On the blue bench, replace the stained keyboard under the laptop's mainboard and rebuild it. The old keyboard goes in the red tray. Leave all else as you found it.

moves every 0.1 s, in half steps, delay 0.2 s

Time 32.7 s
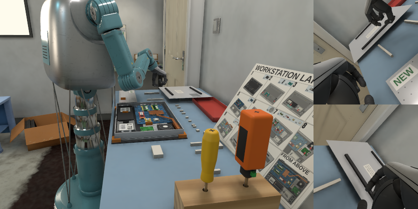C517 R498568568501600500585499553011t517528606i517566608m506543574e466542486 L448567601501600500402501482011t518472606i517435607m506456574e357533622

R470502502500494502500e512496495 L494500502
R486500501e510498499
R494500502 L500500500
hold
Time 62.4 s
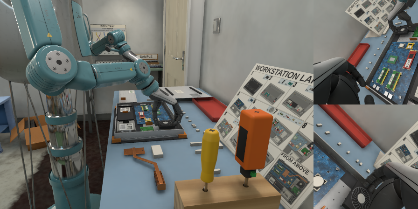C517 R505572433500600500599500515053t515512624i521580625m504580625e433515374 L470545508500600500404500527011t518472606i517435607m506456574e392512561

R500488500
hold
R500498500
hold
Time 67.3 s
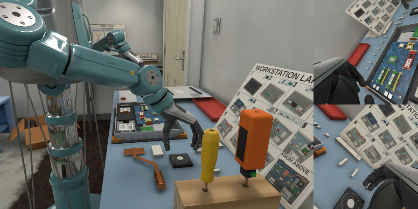C517 R514570385500600500599500516064t515507625i521586626m504586625e431495347 L470545508500600500404500527011t518472606i517435607m506456574e393512561

Rt500484499i495516498m502461461
Rt500485498i496513498m502472459
hold
hold
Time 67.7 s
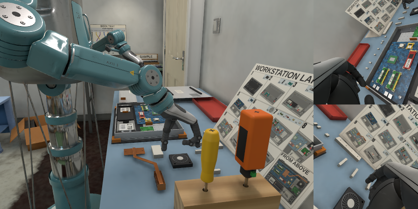C517 R514570385500600500599500516064t515497625i518598626m505554605e431495347 L470545508500600500404500527011t518472606i517435607m506456574e393512561

Rm500500494
hold
hold
Rm500500499
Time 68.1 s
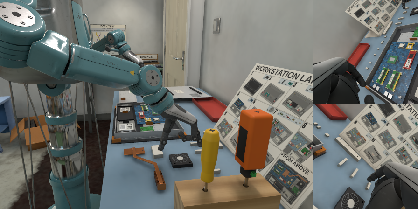C517 R514570385500600500599500516071t515488623i516605624m506543578e431495347 L470545508500600500404500527011t518472606i517435607m506456574e393512561

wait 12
R500492500
R500484502t500503501i499491502
R493482510t500508502i499486502
R487486519t500511501i500483501
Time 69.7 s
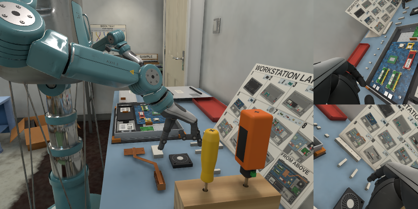C517 R514569385500600500599500516071t515488623i516605624m506543575e431495346 L470545508500600500404500527011t518472606i517435607m506456574e393512561

R480492529t500512500i500488500
R478498537t500510500i500489500
R475500540t500511500i500488500
R475500540t500512500i500488500
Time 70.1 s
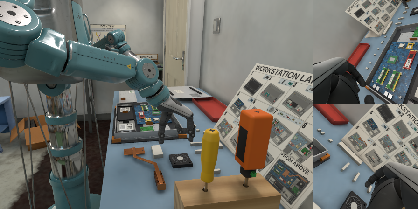C517 R511567388500600500599500516051t515499625i515588625m506543575e430495346 L470545508500600500404500527011t518472606i517435607m506456574e393512561

R475500538t500511500i500495500
R473500538t500510500i500495500
R473500540t500501500i500499500
R475500540t500508499i501487498m500500498e493514514
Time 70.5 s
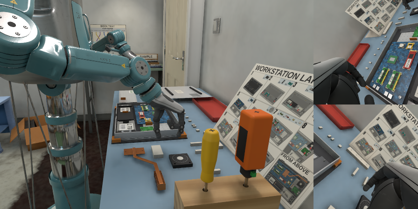C517 R505567398500600500599500516031t515514625i515575625m506543575e427498348 L470545508500600500404500527011t518472606i517435607m506456574e393512561

R475502540t500501500i500498500m500500499e495514514
R473500540t500504500
R473500538t501511498i501493498
R473500540t500503500i500502500m500500501
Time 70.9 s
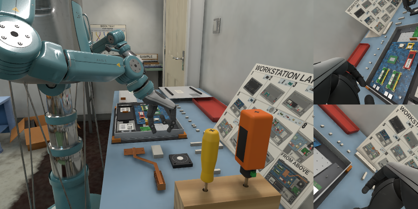C517 R500567406501600500599500516022t515519624i516569625m506543573e425502351 L470545508500600500404500527011t518472606i517435607m506456574e393512561

R475500540
R475500540
R475500538
R473502538t500499500
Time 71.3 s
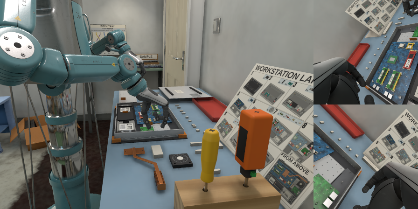C517 R495567414500600500599500516019t515523624i516571625m506543574e423506355 L470545508500600500404500527011t518472606i517435607m506456574e393512561

R476504534
R482506529
R489510519
R493514510
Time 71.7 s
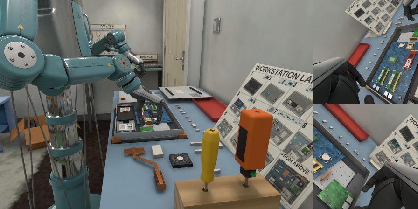C517 R490567422500600500599500516021t515522624i516572625m506543574e421510360 L470545508500600500404500527011t518472606i517435607m506456574e393512561

R498510502
R500504500
hold
hold
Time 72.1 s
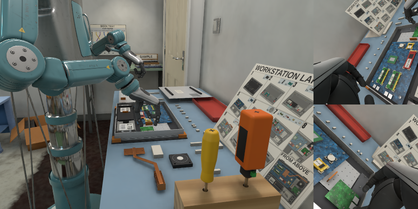C517 R488569424500600500599500516021t515522624i516572625m506543574e420511362 L470545508500600500404500527011t518472606i517435607m506456574e393512561

R500518500
R498534500502502500500
R498536502
R500526500500500500500
R500514500
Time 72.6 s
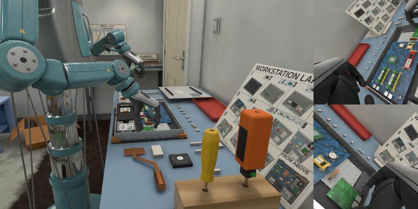C517 R488573424500600500599500516021t515522624i516572625m506543574e419512363 L470545508500600500404500527011t518472606i517435607m506456574e393512561

hold
Rt500503500i499498500
Rt500505500i499496500
Ri500496500
Rt500505500i500495500
Rt500501500i500499500
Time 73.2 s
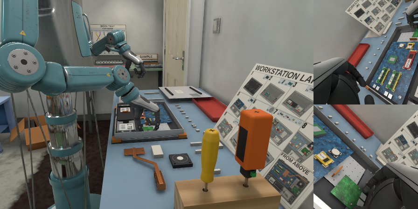C517 R488576424500600500599500516019t515523624i515571625m506543574e419513364 L470545508500600500404500527011t518472606i517435607m506456574e393512561

Rt501509498i501491498m500500499
Rt502518495i503482495m500500497
Rt503525492i504476492
Rm500500497
Rm500500497
Rm500500497
Rt502525493m500500497
